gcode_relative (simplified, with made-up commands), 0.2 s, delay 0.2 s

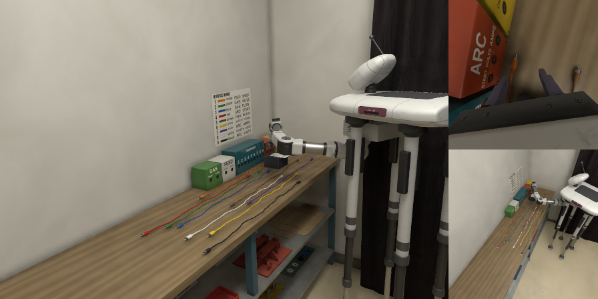R 844 64 75, 33 -27 -91, -63 -78 0, 63. Base. Camera -902 1309 668, 87 -42 -26, -45 -89 -7

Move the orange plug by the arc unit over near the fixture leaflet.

G91 G1 X0.0 Y0.0 Z0.0 A0.0 B0.0 C0.0 S96.9
